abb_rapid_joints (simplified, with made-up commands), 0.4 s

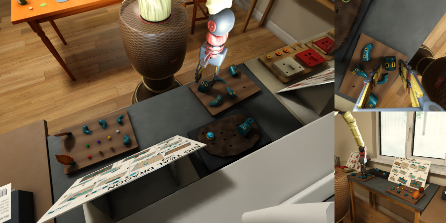R joints 1 2 47 104 0 26 -116, 461 -7 84, 0 0 -100, -90 -43 0, 54. Torso joints 195. Camera 806 -441 694, -43 27 -86, 56 83 -2
MoveAbsJ [1.0,2.0,47.3,104.0,-0.2,26.5,-116.4], v10, fine, tool0;
g_MoveTo 54.2;
Set_torso [194.7];

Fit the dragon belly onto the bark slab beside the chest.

MoveAbsJ [1.3,4.2,48.5,102.8,-0.3,24.4,-117.0], v50, fine, tool0;
